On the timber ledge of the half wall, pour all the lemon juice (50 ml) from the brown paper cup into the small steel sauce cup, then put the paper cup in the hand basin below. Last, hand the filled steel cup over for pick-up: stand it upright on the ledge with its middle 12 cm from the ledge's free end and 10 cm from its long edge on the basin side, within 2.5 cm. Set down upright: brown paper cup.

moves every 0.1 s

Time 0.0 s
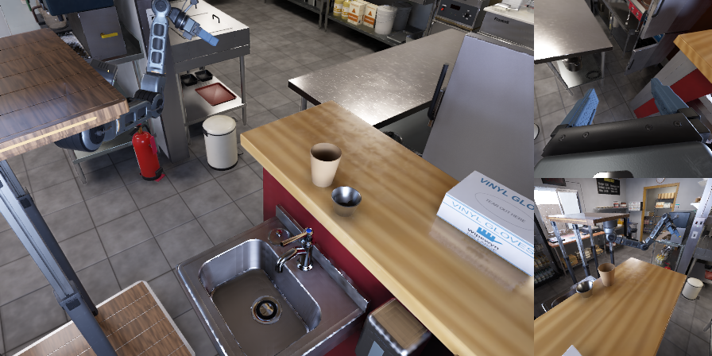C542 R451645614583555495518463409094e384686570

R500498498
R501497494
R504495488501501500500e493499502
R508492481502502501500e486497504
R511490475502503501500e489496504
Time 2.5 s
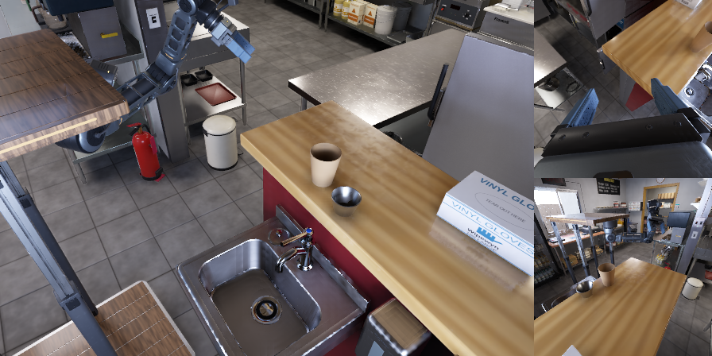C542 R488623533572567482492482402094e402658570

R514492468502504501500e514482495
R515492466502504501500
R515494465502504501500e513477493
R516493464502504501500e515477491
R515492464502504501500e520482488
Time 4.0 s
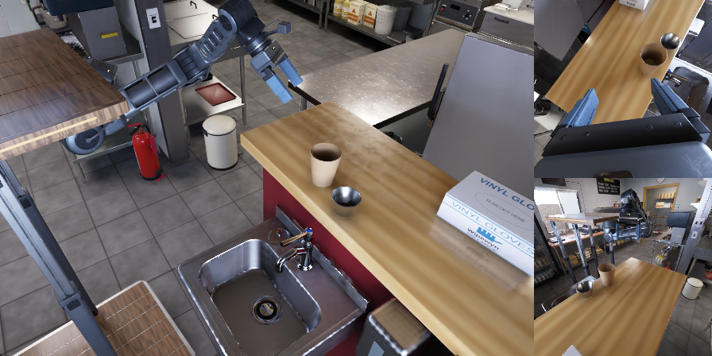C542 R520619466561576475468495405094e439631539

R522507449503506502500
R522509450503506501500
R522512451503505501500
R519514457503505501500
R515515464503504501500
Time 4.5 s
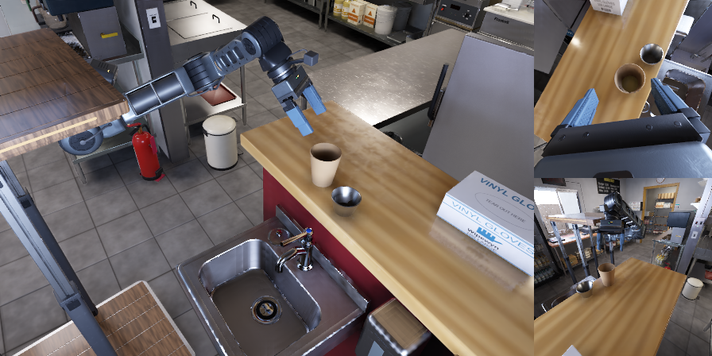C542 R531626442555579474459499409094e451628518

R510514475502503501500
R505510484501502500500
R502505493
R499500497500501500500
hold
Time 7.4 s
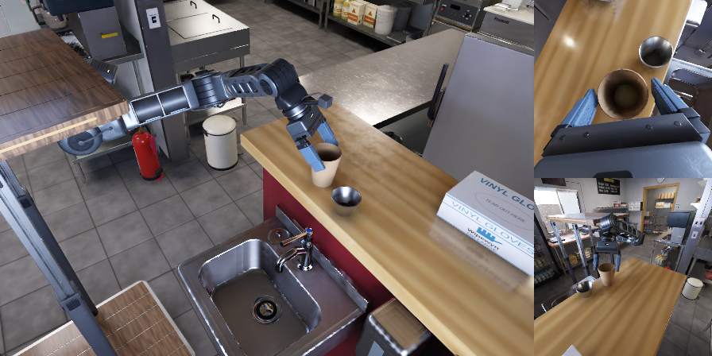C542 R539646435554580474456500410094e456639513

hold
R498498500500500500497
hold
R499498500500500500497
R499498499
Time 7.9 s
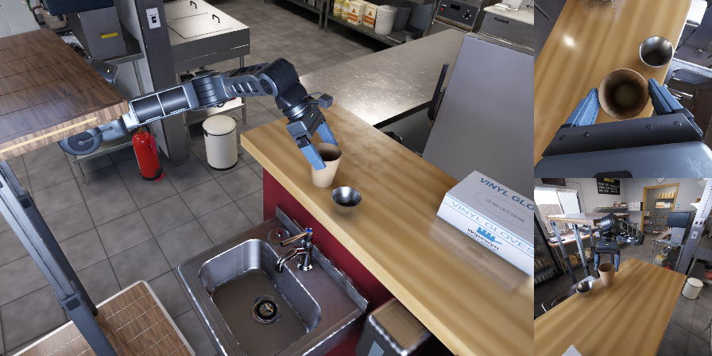C542 R539646436554580474456500410085e456639513

R498498499500500500497
hold
R499498500500500500497
hold
R499498500500500500497
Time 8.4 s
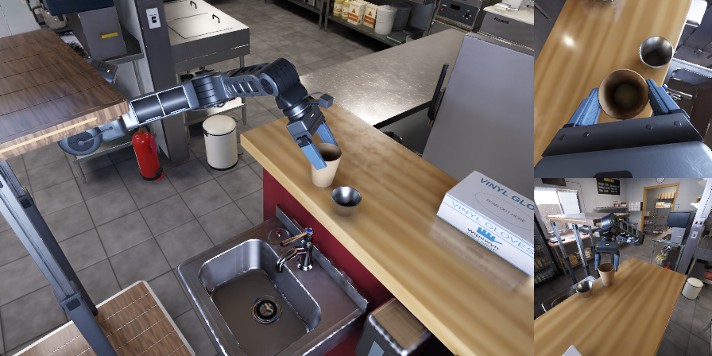C542 R539646435554580474456500410079e456639513

R498498500
hold
hold
hold
R499498499500500500497
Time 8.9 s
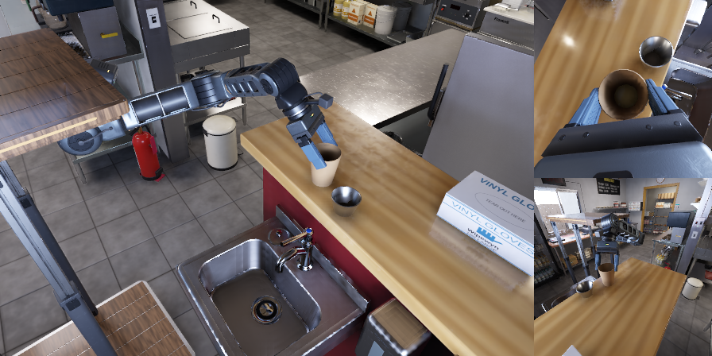C542 R539646435554580474456500410077e456639513

R499498499500500500509
R498495499500500500509
R498491500
R499485499501500500500
R500480498502501499500
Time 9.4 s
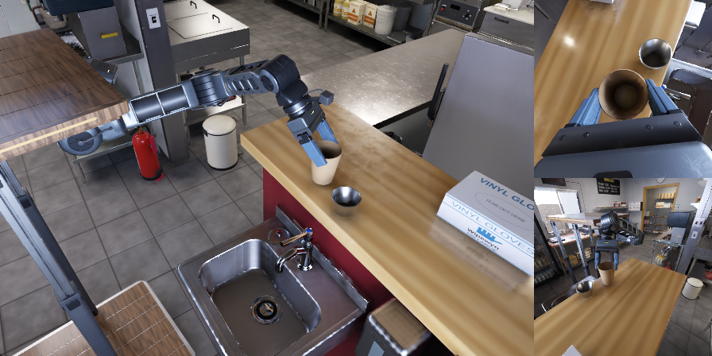C542 R539643435554580474456500410076e456637512

R501474496504503499500
R503471495506505498500
R506475492509507498500
R509482490511508497500
R510489487513510496500
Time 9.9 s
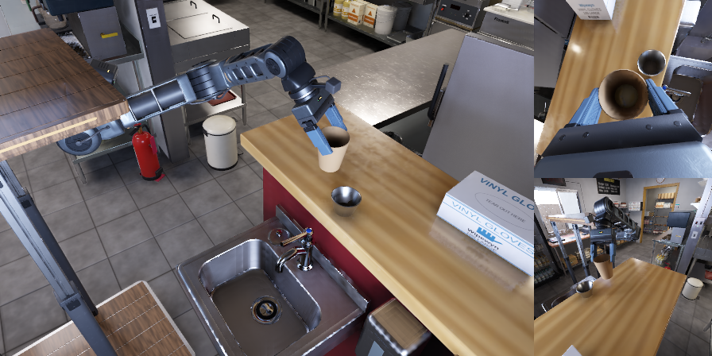C542 R543632432554582479448513416076e456626502

R510494487514510495500
R510498488515510495500
R510499490516509496500
R510501490516508497500
R509501491516507497500
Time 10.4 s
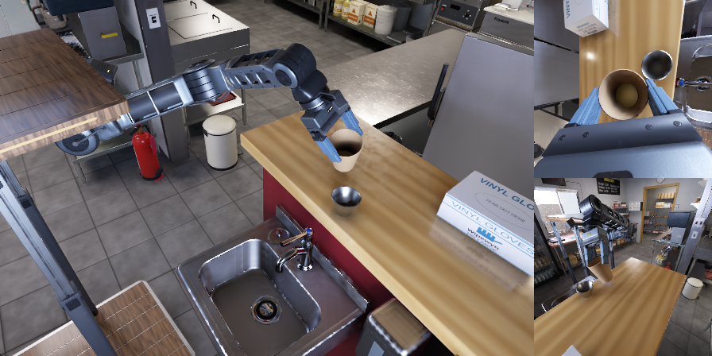C542 R549632426557582492436538434076e457620489

R508501492517506497500
R507501493517505497500
R505501493516504498500
R504500495514503498500
R503500497509502499500
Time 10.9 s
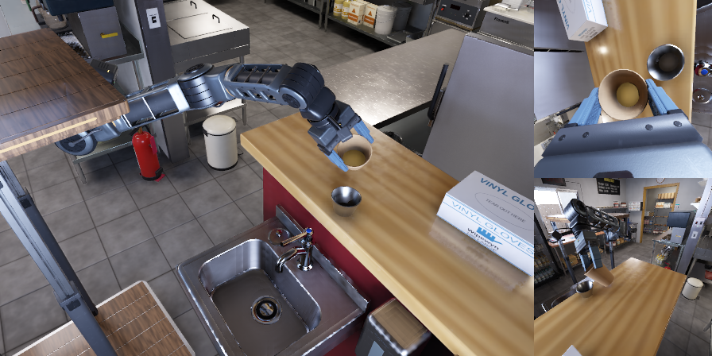C542 R553633422560579511433558454076e457617475

R501499499506501499500
R499498499
hold
R498498500
hold
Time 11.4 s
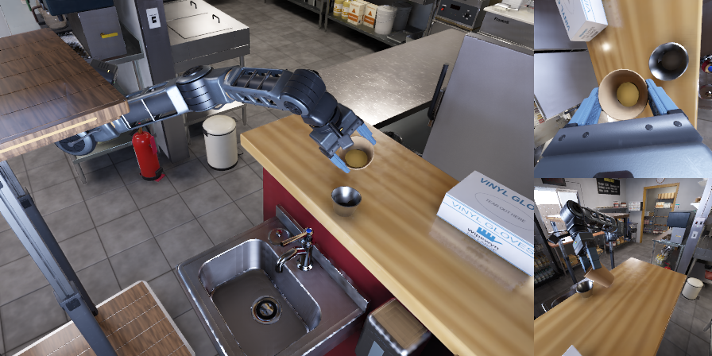C542 R554634422561578515433561458076e457617473

hold
hold
hold
hold
hold
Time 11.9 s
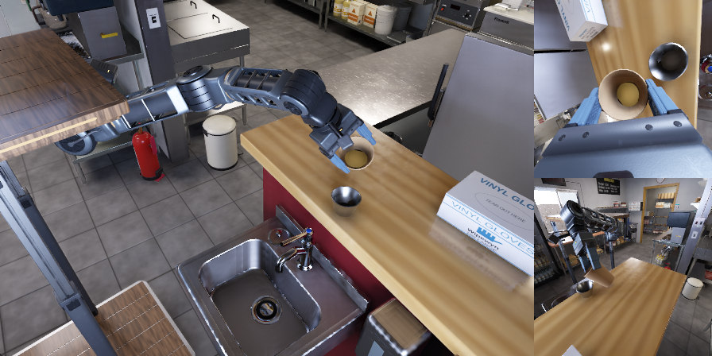C542 R554634422561578515433561458076e457617473

R497498500501501500500
R497499500503502501500
R498502500506503501500
R498506499509504502500
R497511499511505502500
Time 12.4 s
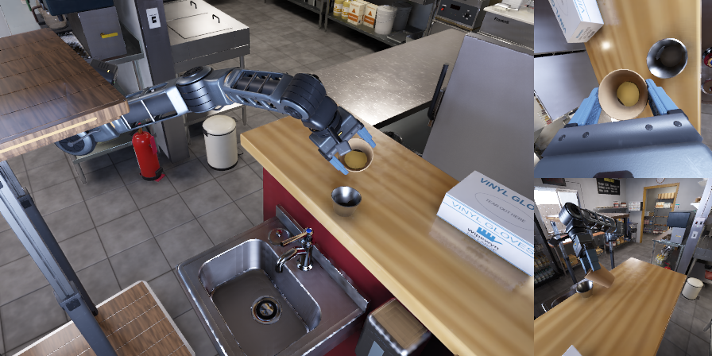C542 R554636422560578518430562466076e457618471

R497515498513505502500
R497516499513504502500
R497513498512504501500
R497508499509503500500
R497503499507502500500
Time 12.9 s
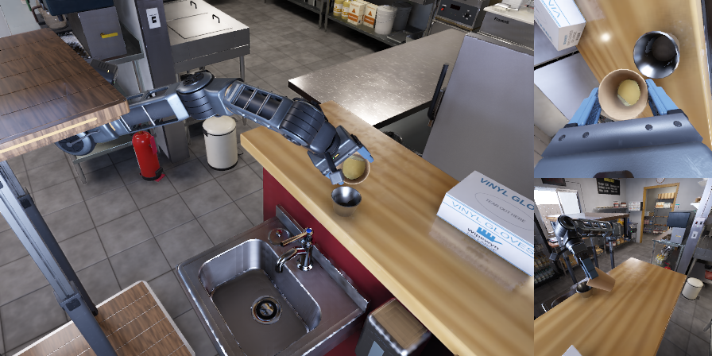C542 R553644421560574530426566485076e458620468

R498500499506501500500
R498498499506501500500
R498497499506501500500
R497496499505501499500
R497496499505500499500
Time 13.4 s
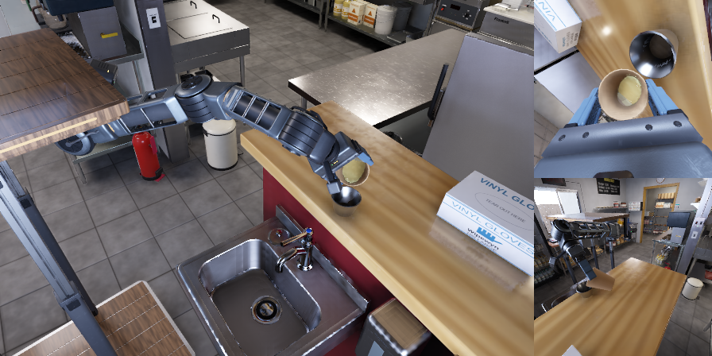C542 R553644420561570536426567494076e457620464

R498497500506500499500
R498497499506500499500
R498497499506501499500
R497496498505501499500
R497496499505500499500
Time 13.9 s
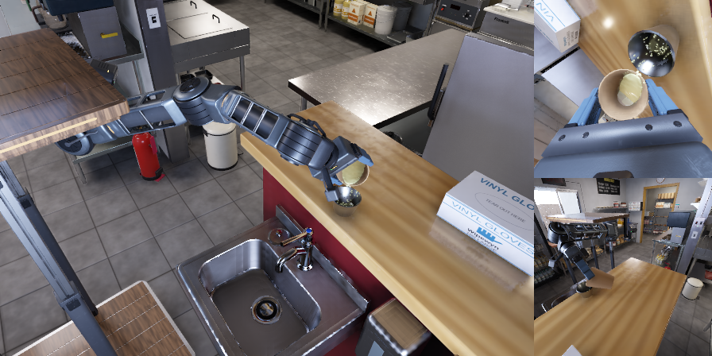C542 R553643420562566543427568501076e457620461

R498496499506500498500
R498496499507500498500
R497496498507500498500
R497496498507500498500
R498497498507500498500
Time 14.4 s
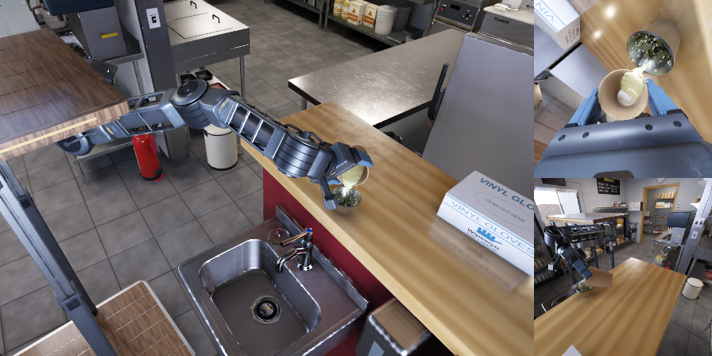C542 R552643419564558550429570510076e456620457

R498497498507500497500
R497497498507500497500
R497497499507500497500
R497497498507500497500
R497497498508500497500
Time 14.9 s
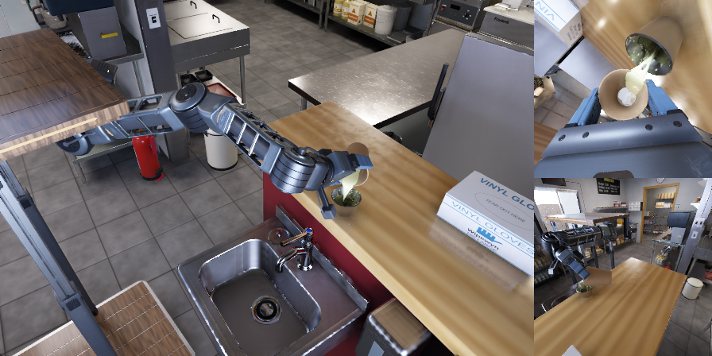C542 R552642418567548557433572519076e456621454

R497497497509500497500e500507494
R497497497510500496500
R497498497511500495500
R497498497511500495500
R497498496512500495500
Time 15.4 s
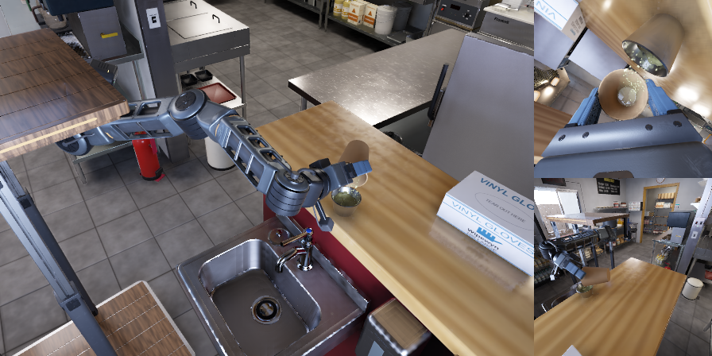C542 R551642416570531564438571533076e455624450

R497497496512500495500
R497497497511500496500
R497497497510500497500
R497497497507500498500
R497497499505500498500
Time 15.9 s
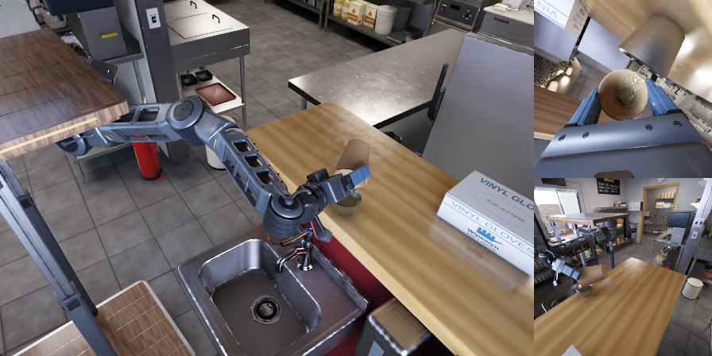C542 R551642414571514569443568546076e455626446

hold
R498498500
hold
hold
hold
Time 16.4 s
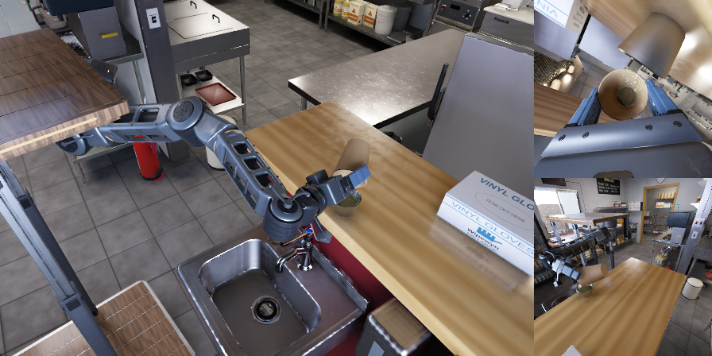C542 R551642414572512569443567547076e455626446

hold
hold
hold
hold
hold
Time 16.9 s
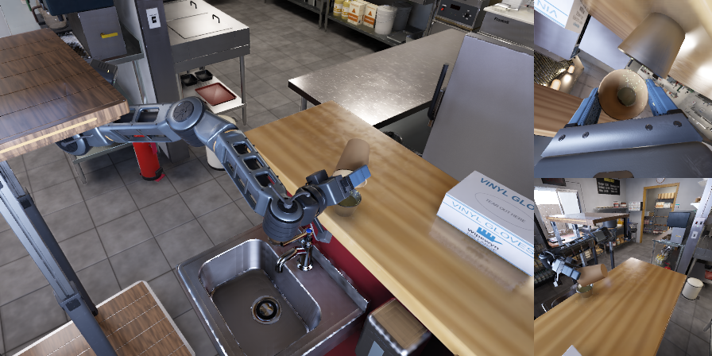C542 R551642414572512569443567547076e455626446

hold
hold
hold
hold
hold
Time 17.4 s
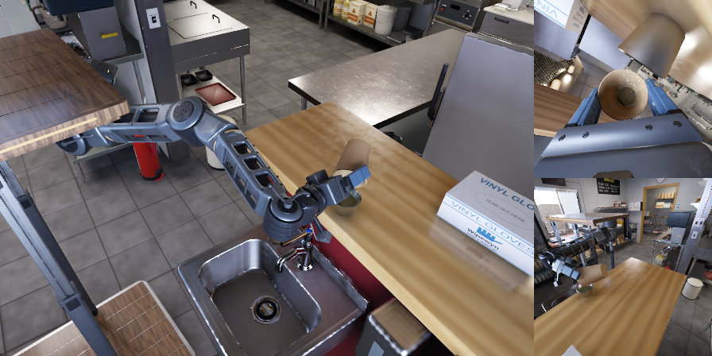C542 R551642414572512569443567547076e455626446

hold
hold
hold
hold
R498498501498500501500
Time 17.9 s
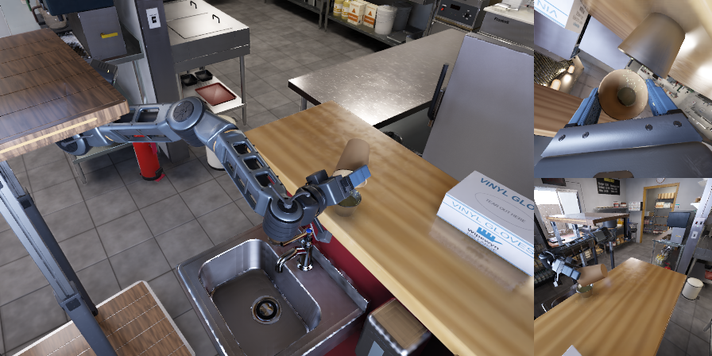C542 R551642414572512569443567547076e455626446

R499497502495500502500
R499496504490499503500
R499496505485499504500
R499494505480499505500
R499493505476499506500
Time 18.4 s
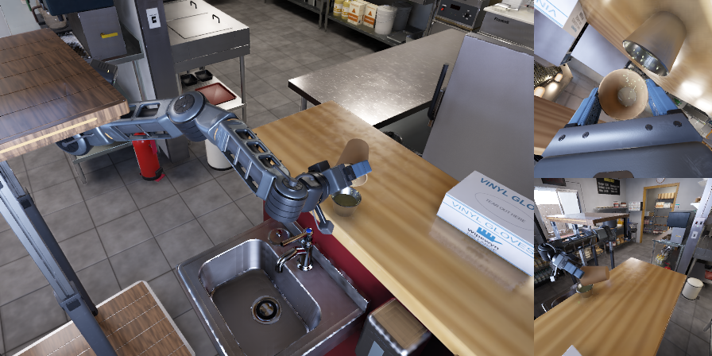C542 R551641416569531565438572531076e455623450

R497493504475499506500
R496494502475498506500
R494493500475498505500
R493491498475498505500
R491489496475498505500
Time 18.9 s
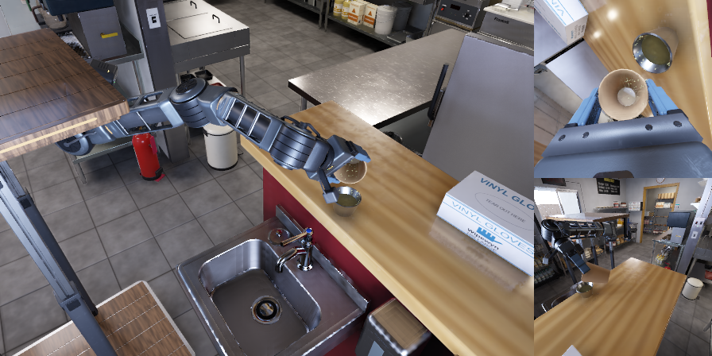C542 R549638417562564545430571495076e455618458

R488489492474498505500
R485488489475498505500
R482487486475497505500
R475485479475496505500
R469483473475496505500
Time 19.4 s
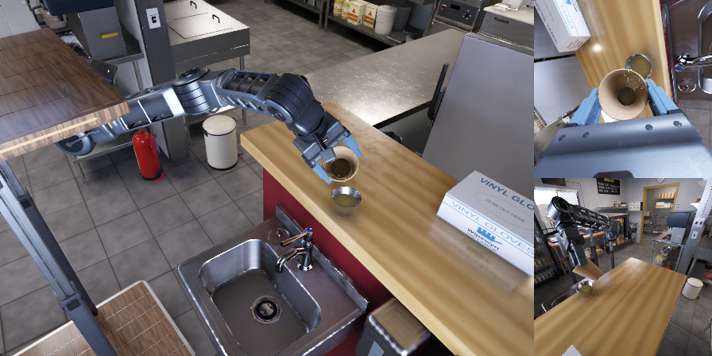C542 R541632410554584512425554461076e456616467

R462482463476496506500
R459483458476495506500
R458487452476495506500e503509500
R459493451477496506500
R464504448479497505500
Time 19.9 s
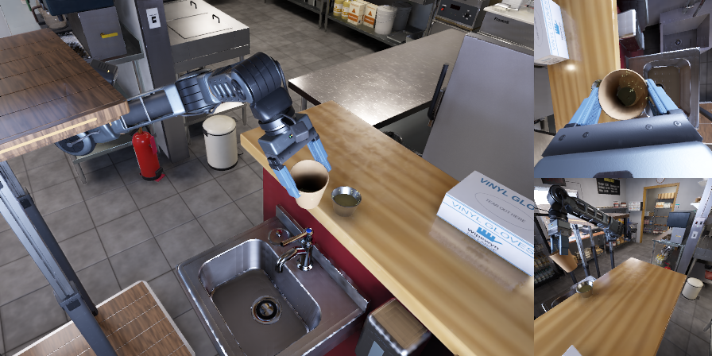C542 R521626387545587478426522437076e457618469

R469513449481498503500
R475527455485498503500
R481538464488499502500
R487549476492499501500e510539504
R491555485495500501500e509542507
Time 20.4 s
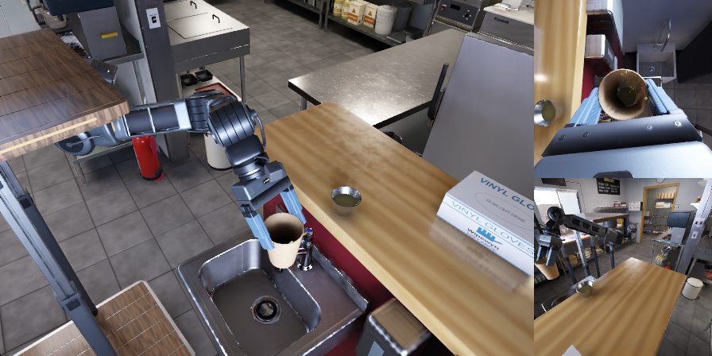C542 R509642366542581458428502431076e461633468

R495557493e507541509
R497557498499500500500
R498558500
R499558500
R499558500
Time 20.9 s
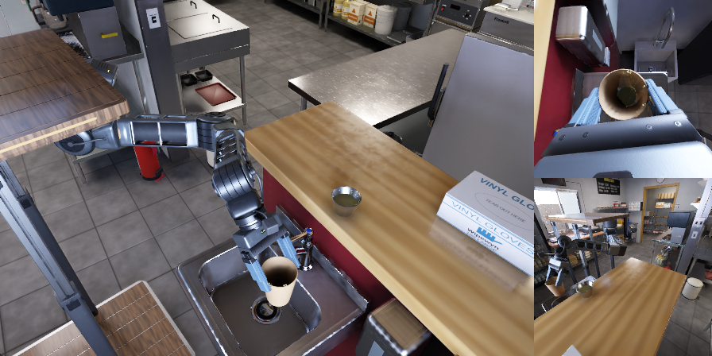C542 R509674364542580457428500431076e464653473

R498558500
R498558500
R498557500
R498556500
R499554501
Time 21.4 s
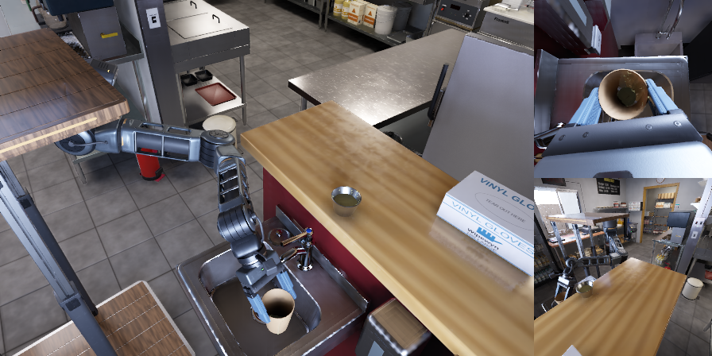C542 R508706364542580457428500431076e462671476

R499546501
R499536500
R498527500
R498521500
R499515501
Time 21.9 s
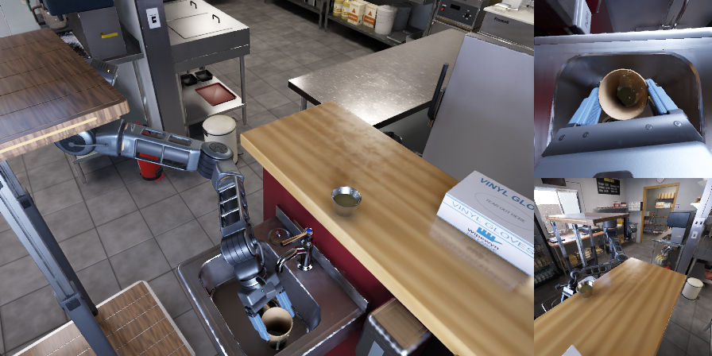C542 R508726364542580457428500431076e460682476

R499511500
R499505500
hold
hold
hold
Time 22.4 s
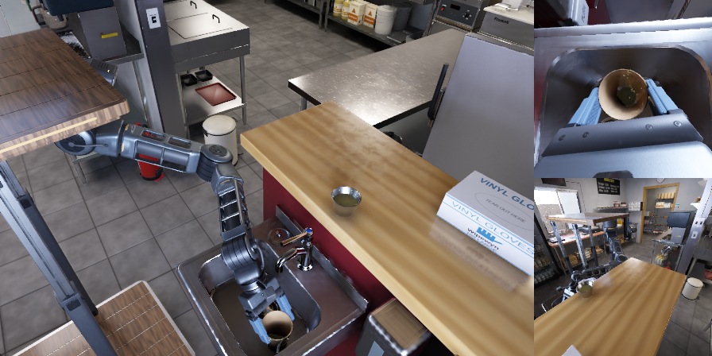C542 R508729364542580457428500431076e459684476

hold
hold
R499500500
R499502500
R498503500
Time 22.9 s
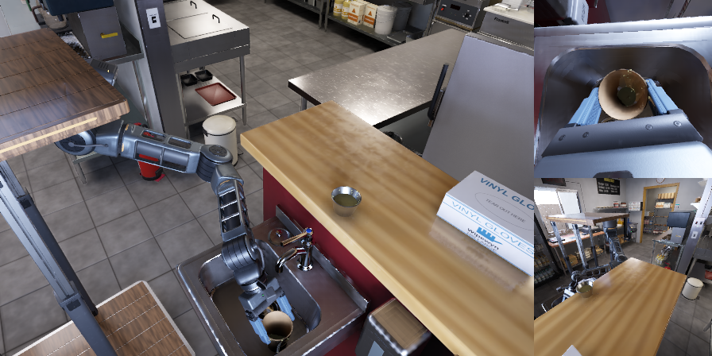C542 R508730364542580457428500431076e459684476

R498503500
R499502500
R499502500
R499498500
hold
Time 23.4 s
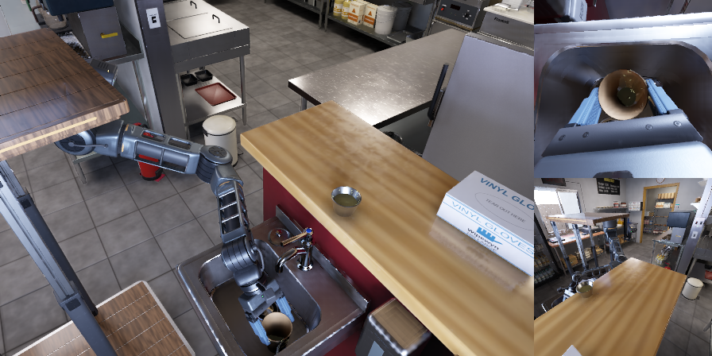C542 R508731364542580456428500431076e459685476

hold
hold
hold
hold
hold
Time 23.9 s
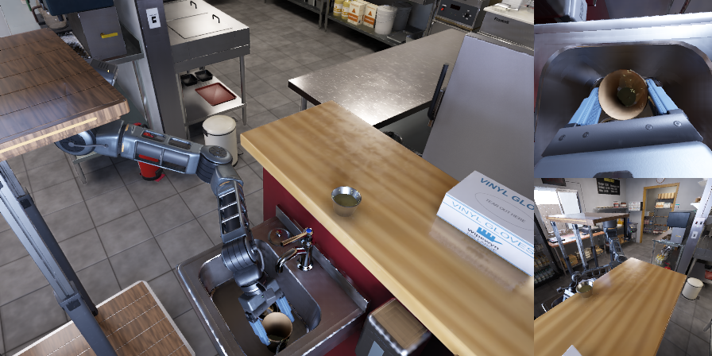C542 R508731364542580457428500431076e459685476

hold
hold
hold
hold
hold
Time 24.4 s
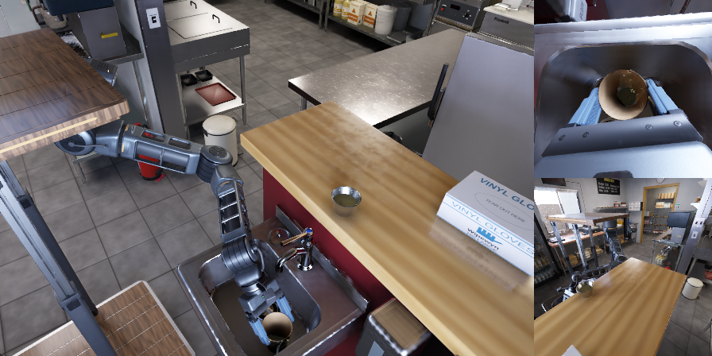C542 R508731364542580457428500431076e459685476

hold
hold
hold
hold
hold
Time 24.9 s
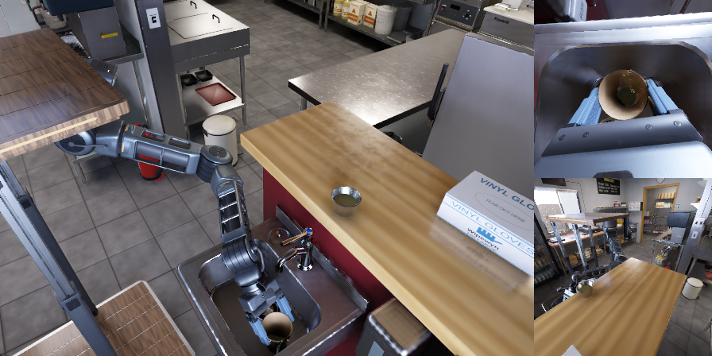C542 R508731364542580457428500431076e459685476

hold
hold
hold
hold
hold
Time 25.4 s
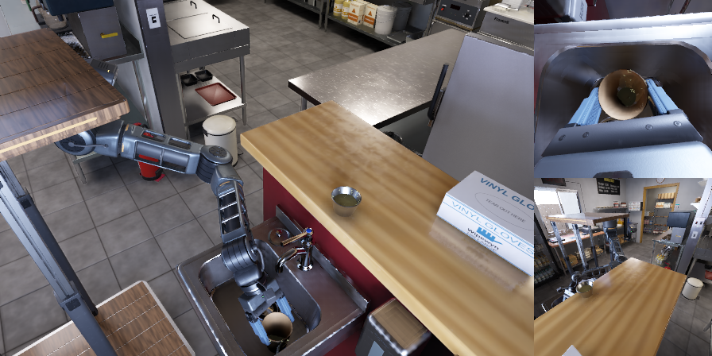C542 R508731364542580457428500431076e459685476

hold
hold
hold
hold
hold
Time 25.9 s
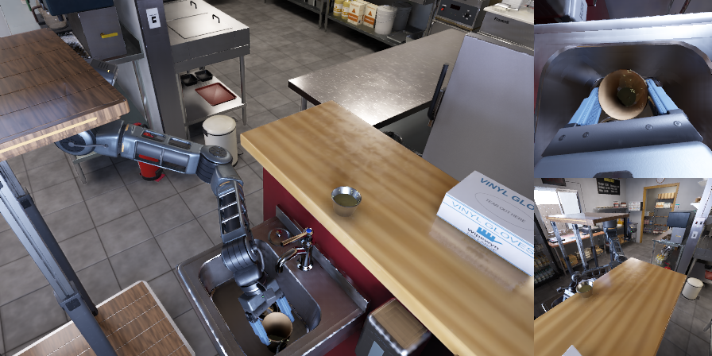C542 R508731364542580457428500431076e459685476

hold
hold
hold
hold
hold
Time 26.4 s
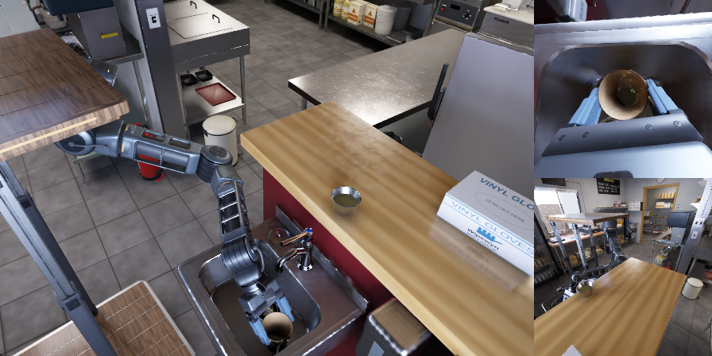C542 R508731364542580457428500431076e459685476

hold
hold
hold
hold
hold
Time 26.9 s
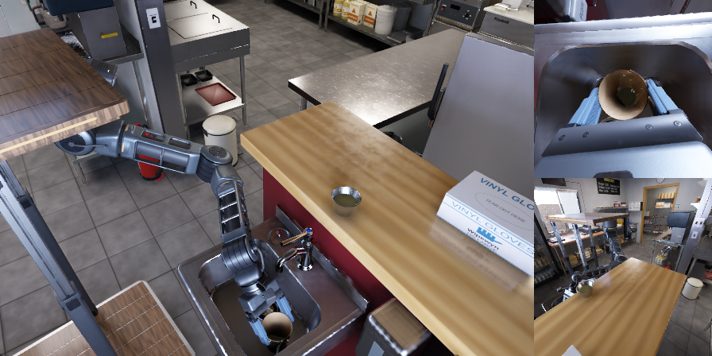C542 R508731364542580457428500431076e459685476

hold
hold
hold
R499498501500500500518
hold
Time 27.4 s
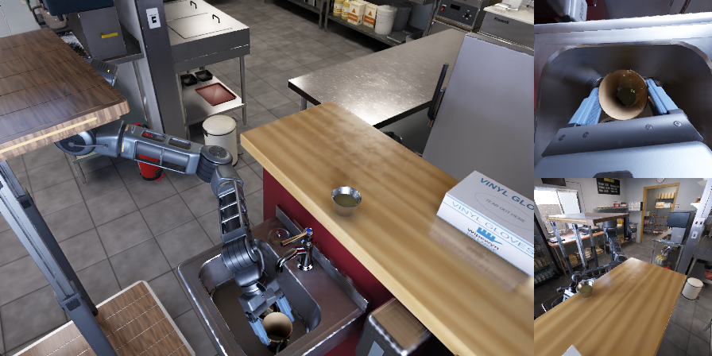C542 R508731364542580457428500431076e459685476

hold
hold
hold
hold
hold
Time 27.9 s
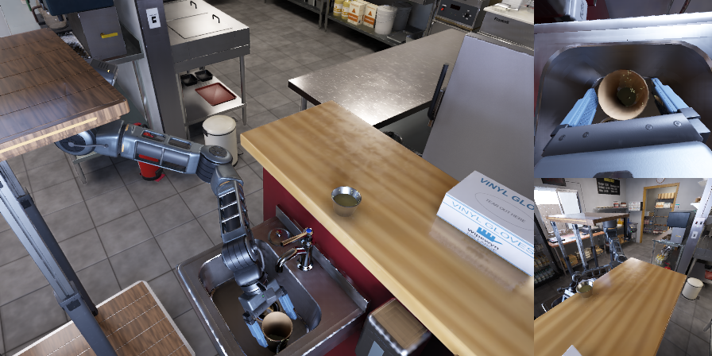C542 R508731364542580457428500431094e459685476

hold
hold
hold
R498493499
R498486499
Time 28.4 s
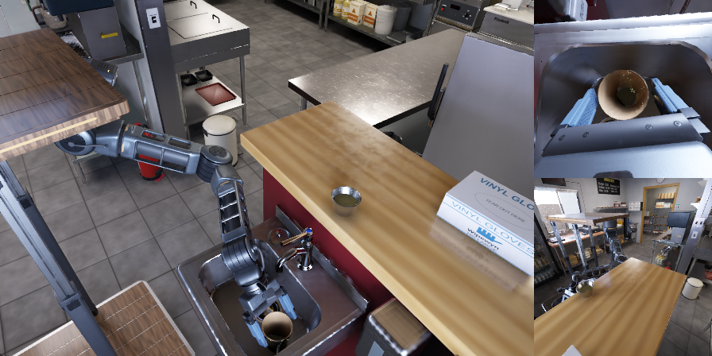C542 R508731364542580457428500431094e459685476

R498478499
R498470500
R499458500
R499449500
R498444500
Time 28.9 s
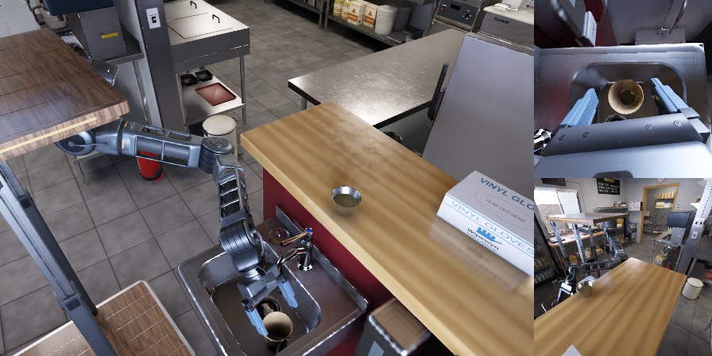C542 R508713364542580457428500431094e461675476

R498442500
R499440500
R499441499
R498441499
R498441500
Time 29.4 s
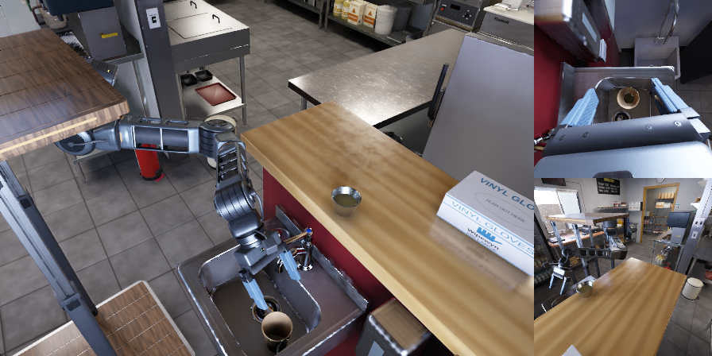C542 R508682364541580457428500431094e464657474

R499440500
R500441501
R502442504500499500500
R507444510500497500500
R515450520500495499500e497474500
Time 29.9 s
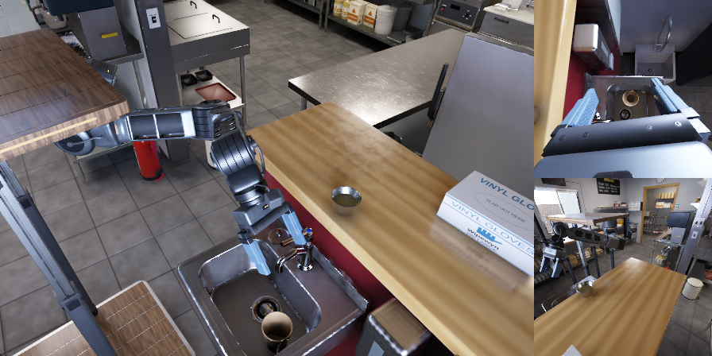C542 R509655365542580457428500430094e462639471

R523459530500493500500
R530472538501492500500
R533481542501491500500
R535490544500490500500
R536495545500490500500
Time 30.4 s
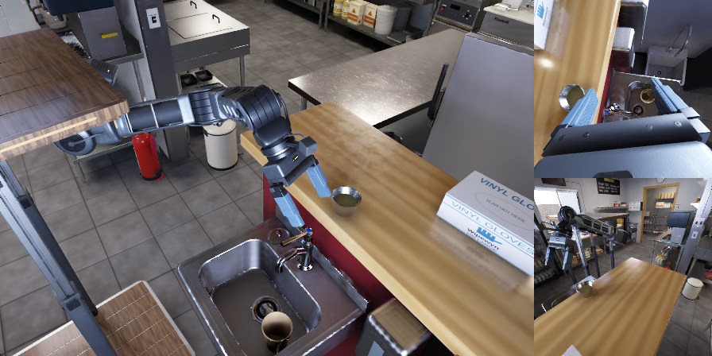C542 R526639385547581464440500420094e461631478

R536502545500490500500
R534507543500490500500
R530511538501491500500e500509513
R523511530501493500500
R515508520500496500500
